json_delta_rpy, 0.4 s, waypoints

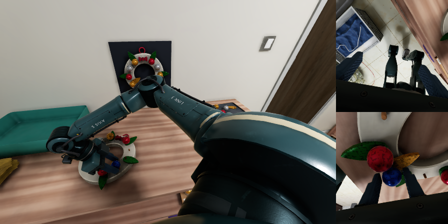R 426 -143 54, -24 -41 -88, 87 -49 -1, 43. L 362 206 346, 0 0 -100, 0 -100 0, 110. Base. Head -50 35. Camera 86 -68 505, 53 -63 -57, -77 -64 0

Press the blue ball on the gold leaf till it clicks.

{"right": {"position": {"x": -0.2, "y": -0.8, "z": 21.1}, "rotation": {"roll": 3.9, "pitch": -2.4, "yaw": -0.1}}, "left": {"position": {"x": 0.1, "y": 0.2, "z": -0.6}}, "base": {"forward": -0.5, "left": -0.1, "turn_left": 0.0}}
